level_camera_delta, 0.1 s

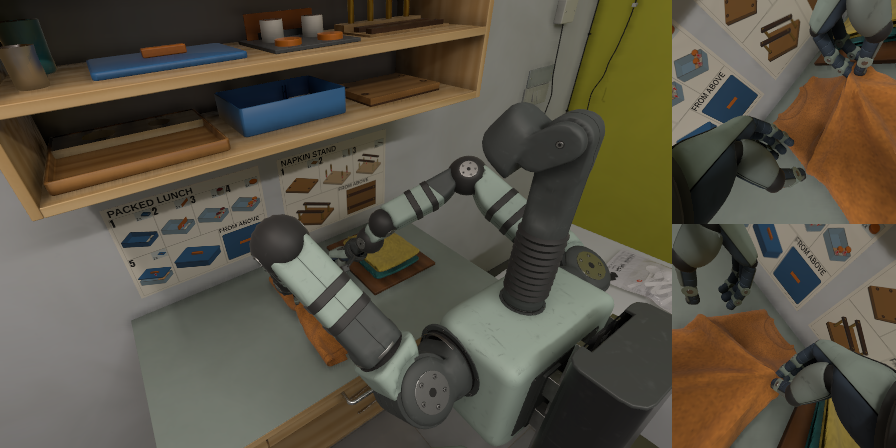R -39 718 810, -11 99 -1, -68 -7 73, 0, tips 12 36 102, 14 48 105, 4 46 105, -11 40 102. L -157 722 738, 6 99 10, 38 7 -92, 30, tips 11 -17 105, 20 -60 107, 4 -60 105, -11 -62 103. Base. Camera 800, -3 55 83, 100 6 0

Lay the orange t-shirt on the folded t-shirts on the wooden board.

R500500500t503517492i503485494m501494497r500500500 L501505500500499500513t500506500i499493499m500493500r500494499 B500500500
